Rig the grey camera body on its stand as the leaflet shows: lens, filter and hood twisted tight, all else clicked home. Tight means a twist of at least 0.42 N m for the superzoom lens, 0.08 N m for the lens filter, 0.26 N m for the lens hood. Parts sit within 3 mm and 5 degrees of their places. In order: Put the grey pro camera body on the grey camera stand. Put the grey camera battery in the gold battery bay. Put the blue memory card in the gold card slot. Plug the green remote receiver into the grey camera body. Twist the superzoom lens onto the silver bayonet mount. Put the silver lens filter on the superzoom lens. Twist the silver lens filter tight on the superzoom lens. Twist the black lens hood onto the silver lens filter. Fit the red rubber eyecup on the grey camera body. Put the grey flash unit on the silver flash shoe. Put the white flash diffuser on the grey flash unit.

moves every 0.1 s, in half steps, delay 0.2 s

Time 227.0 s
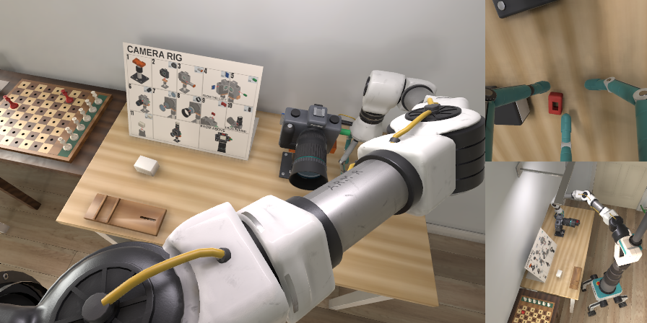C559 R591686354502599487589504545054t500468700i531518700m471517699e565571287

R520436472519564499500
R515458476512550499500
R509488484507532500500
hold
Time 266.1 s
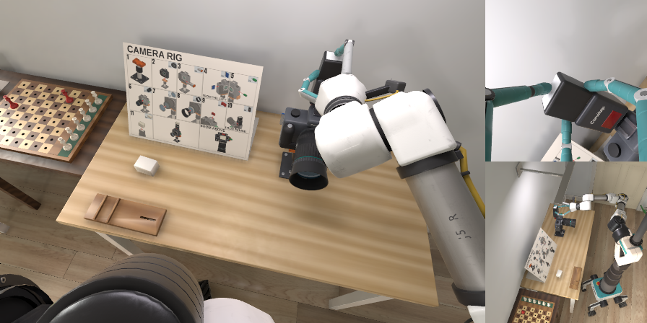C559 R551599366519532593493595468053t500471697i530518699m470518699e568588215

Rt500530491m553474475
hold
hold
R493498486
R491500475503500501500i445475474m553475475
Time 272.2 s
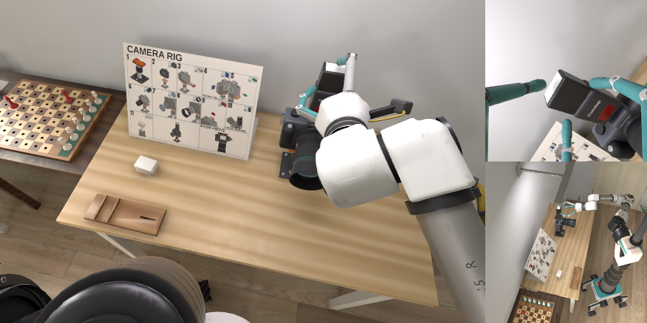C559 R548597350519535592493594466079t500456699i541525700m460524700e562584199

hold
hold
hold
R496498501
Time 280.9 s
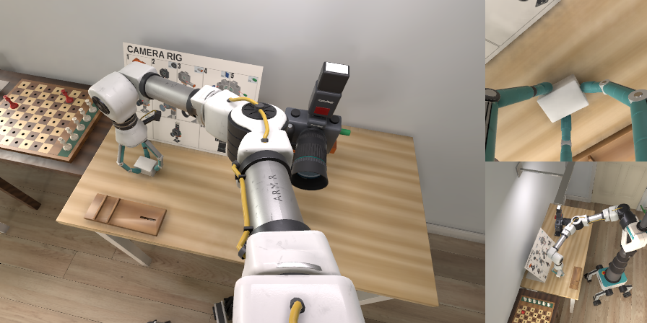C559 R430687356499600499518499402045t500472699i524514700m474515700e508596316

R499478498t500523493
R499458498t500522494m530480488
R501454497
R499462496
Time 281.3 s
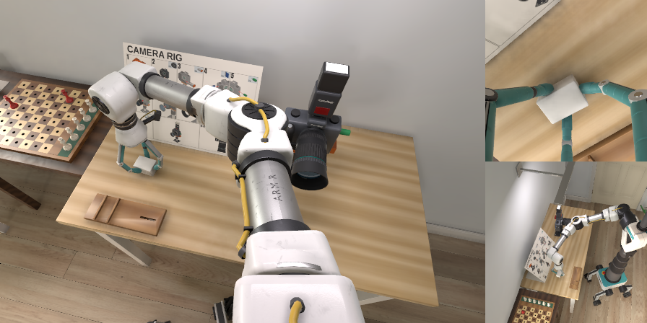C559 R430685356499600499518499402042t500474698i523513699m475516699e508595316

R498478497
hold
hold
hold
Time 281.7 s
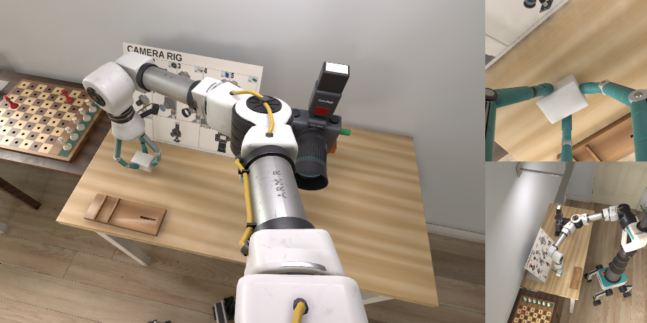C559 R430680356499600499518499402042t500473698i523513699m475515699e509593317

R489448509503498522500i470484489m530479488
R483400521508498545500
R506358530510496558500
R535350524510496558500
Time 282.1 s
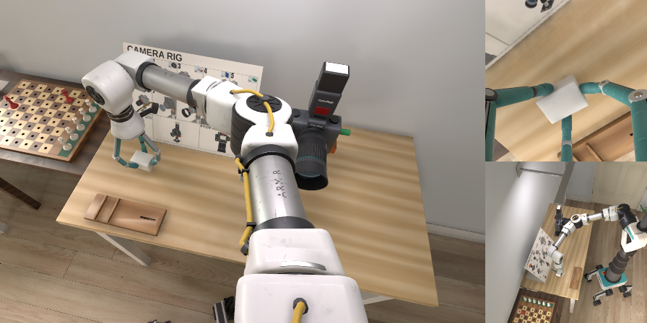C559 R428676357493600499519500402042t500473698i523514699m475515699e515592317

R567352521509496549500
R585360516508496540500
R599368511506496530500
R606376508503496519500
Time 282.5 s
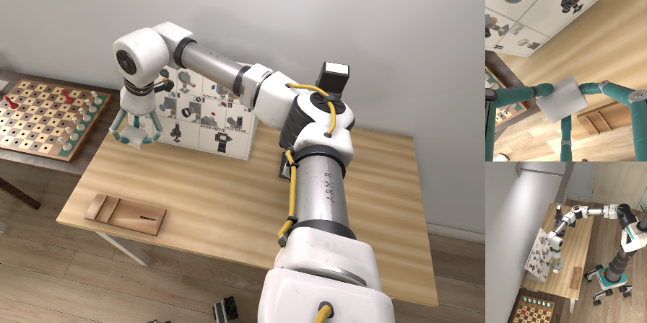C559 R433651362462592505519513403042t500473698i522514699m475515699e541589313

R614384506502496511500
R619390502
R625396501502496499500
R629400498500496493500
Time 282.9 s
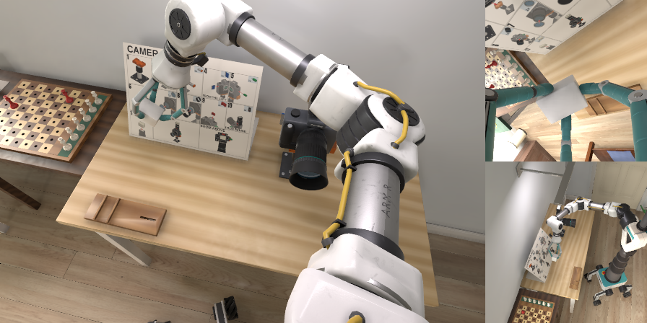C559 R451629364451587507519518403042t500473698i522514699m475515699e559582307

R633404498499496488500
R635408497497496485500
R636414496497496481500
R635418494496496479500
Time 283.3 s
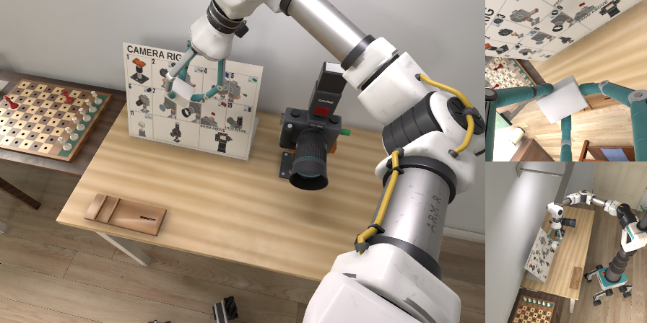C559 R474613364454589507521518404042t500473698i522514699m475515699e570574301

R637420493496496476500t500522494i472483489m530479487
R639424492497498473500
R643426491496498472500
R642430490496498469500e521450481
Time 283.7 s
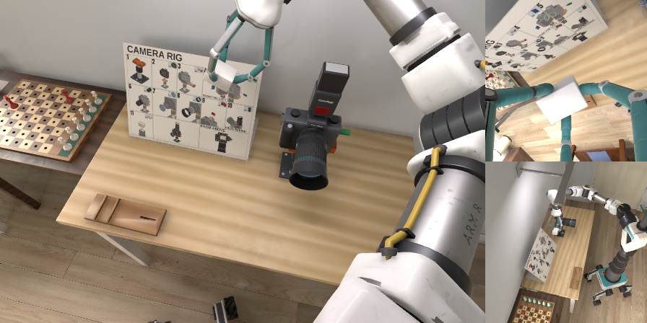C559 R499599363465594504525513404042t500473698i522514699m475514699e576566296

R644434488496496469500
R644440488495496467500
R643446487494498470500e526424463
R637456486496498472500e531414453
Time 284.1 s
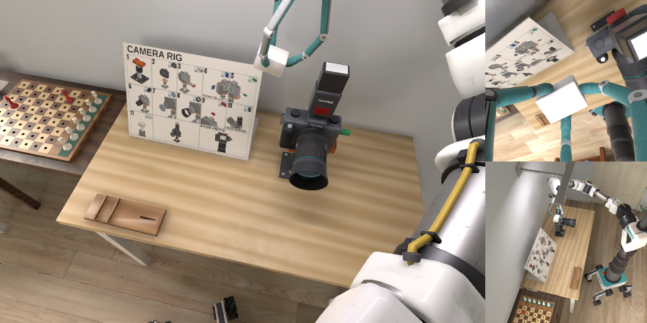C559 R525588362481598501529507404042t500473698i522513699m475514699e580558293

R609478487497498478500e529432454
R574506489497500485500
R534518494499500491500
hold
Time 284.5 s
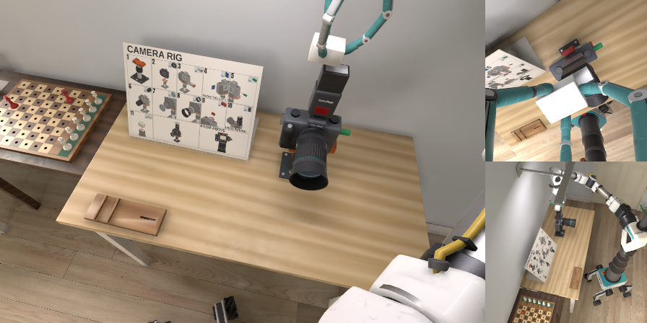C559 R550583359497600498530499405042t500473698i522513699m475514699e584546286

hold
hold
hold
hold
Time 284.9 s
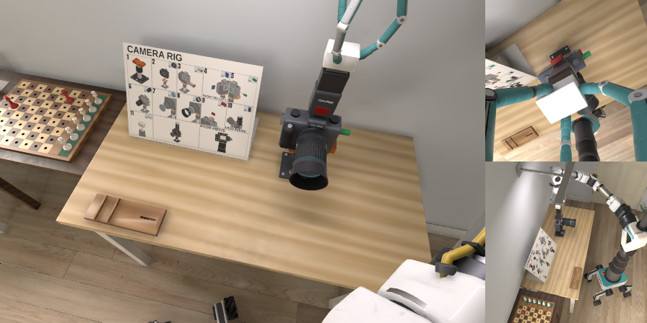C559 R552585359499600498530498405042t500473698i522513699m475514699e585547285

hold
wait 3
R497510495502498499500
R497522495502494499500
R498526494
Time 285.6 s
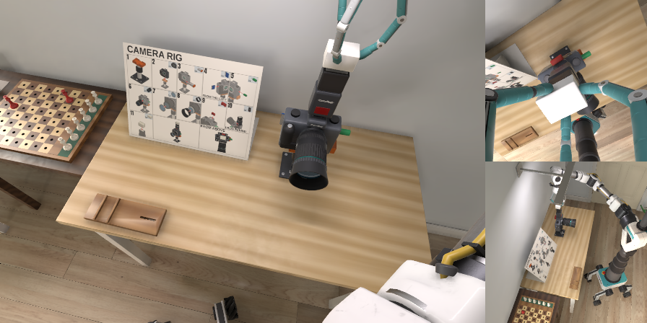C559 R551585359499600498531498405042t500473698i522513699m475514699e585547285

R499520496
R498510497
hold
hold
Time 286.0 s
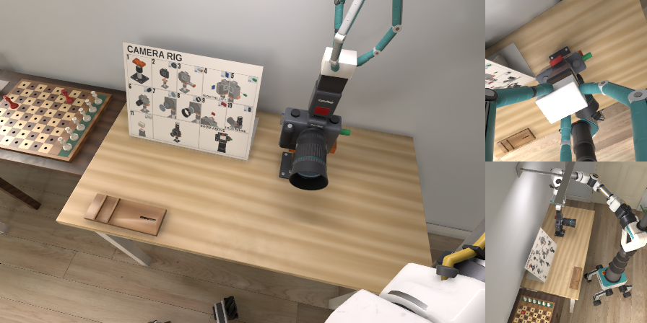C559 R552589359499600498533499406042t500473698i522513699m475514699e586549284

Rt499522494m530478487
hold
R498500497
R498510497
R498520497
R498518497
Rt499522494i473484490
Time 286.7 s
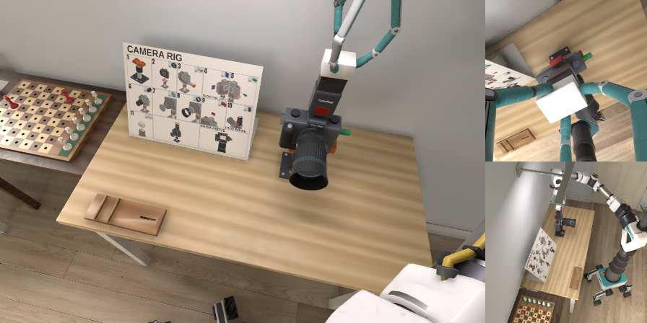C559 R552591359499600499533499406042t500473698i523513699m475514699e587549284

R496510498
hold
hold
R496504498t500511497i486492496m515489495
R496500498t500501500i500500501m500500501
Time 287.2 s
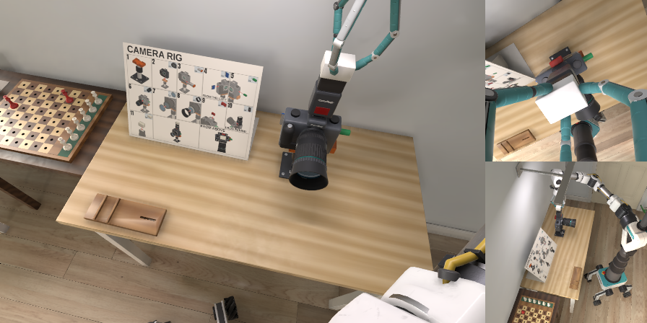C559 R552591359499600499532499405042t500472698i523513699m475514698e587550284

R496498498t500499500i501500500m499500500
Rt500499500i501500500m499500500
Rt500498500i501500500m499500500
R499494496t500497500i501501500m498500500
R514466493501500504500t500490500i509505500m492504500
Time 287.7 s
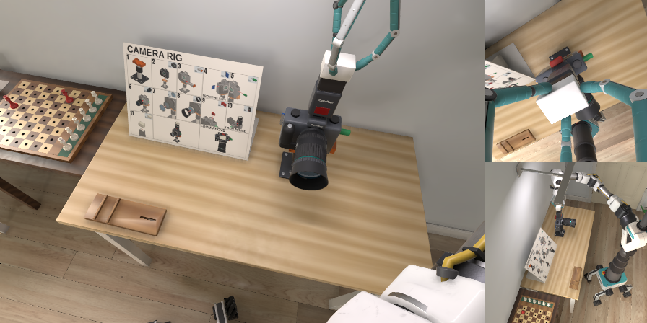C559 R552591359499600498533499406048t500470699i526514699m473516699e586549284

R538442489501500509500t500485501i515509500m487507500
R576452481504500517500t500483501i517510500m485509500
R609484473506500523500t500483500i515509500m485509500
R630512468506500527500t500485500i513507500m487508500
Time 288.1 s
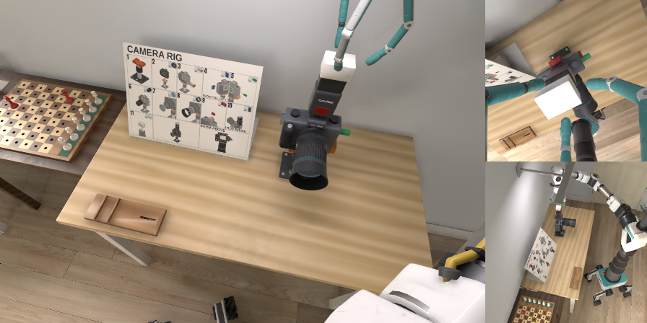C559 R557584358494600499533501406078t500454699i540523699m461522699e588549282

R634522471506500530500t500491500i508505500
R610520475504500524500
R579514481504500517500
R540506488503500508500
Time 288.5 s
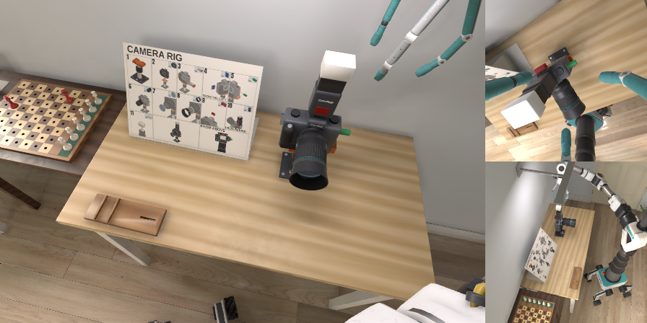C559 R578587354478597502532510406107t500440699i552530699m448530699e596554271

hold
hold
hold
hold
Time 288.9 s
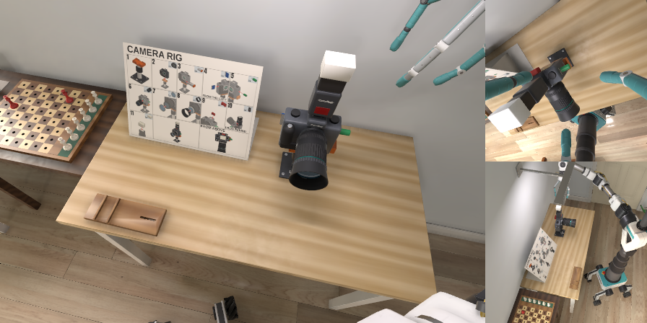C559 R583588352474596503531512406107t500440699i552530699m448530699e597556268

hold
hold
hold
hold
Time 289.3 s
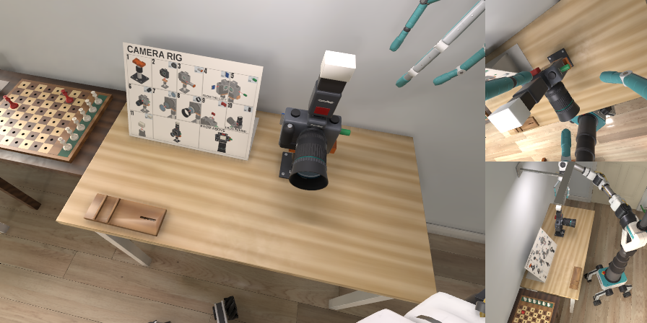C559 R583588352474597503531512406107t500440699i552530699m448530699e597556268

hold
hold
hold
hold
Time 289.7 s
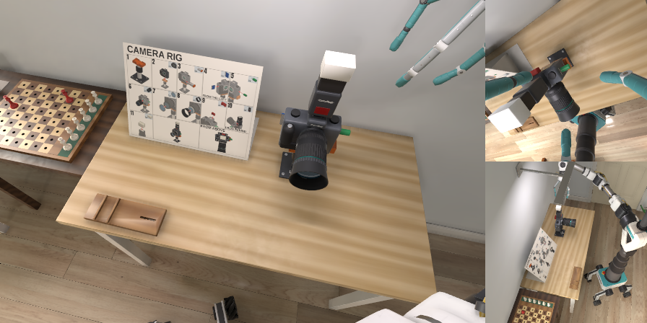C559 R583588352474597503531512406107t500440699i552530699m448530699e597556268

done
